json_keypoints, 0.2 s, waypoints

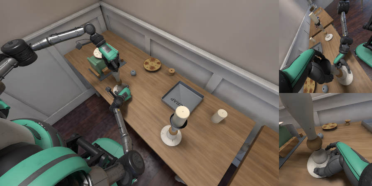R 518 52 26, 31 66 -68, 91 -41 2, 51, tips 29 5 125, 20 97 125, 6 44 66, -10 42 59, -21 41 53. L 523 64 254, -2 0 -100, 13 99 0, 37, tips 18 -11 124, 17 -80 126, 7 -45 63, -10 -43 56, -22 -42 51. Base. Camera 174 -375 794, 42 33 -84, 51 -86 -8
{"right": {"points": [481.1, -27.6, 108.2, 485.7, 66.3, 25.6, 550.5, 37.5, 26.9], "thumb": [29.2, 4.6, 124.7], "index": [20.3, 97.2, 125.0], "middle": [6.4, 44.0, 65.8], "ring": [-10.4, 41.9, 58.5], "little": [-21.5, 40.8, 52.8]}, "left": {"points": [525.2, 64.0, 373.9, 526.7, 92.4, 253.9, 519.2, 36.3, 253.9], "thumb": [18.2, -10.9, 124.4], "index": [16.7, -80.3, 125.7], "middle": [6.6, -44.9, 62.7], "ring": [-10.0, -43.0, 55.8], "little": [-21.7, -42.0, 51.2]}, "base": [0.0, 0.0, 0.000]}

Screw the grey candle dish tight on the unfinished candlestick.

{"right": {"points": [481.4, -28.8, 93.5, 489.7, 60.7, 9.1, 541.3, 38.0, 9.0], "thumb": [16.2, 12.6, 124.7], "index": [16.3, 81.2, 126.0], "middle": [6.4, 44.0, 67.2], "ring": [-10.5, 41.8, 59.7], "little": [-20.9, 40.6, 53.7]}, "left": {"points": [532.0, 62.5, 373.6, 538.7, 83.6, 253.6, 519.2, 43.7, 253.7], "thumb": [11.2, -17.0, 124.4], "index": [16.7, -77.3, 125.7], "middle": [6.6, -44.6, 62.6], "ring": [-10.1, -43.3, 55.6], "little": [-21.4, -41.9, 51.2]}, "base": [0.0, 0.1, 0.000]}
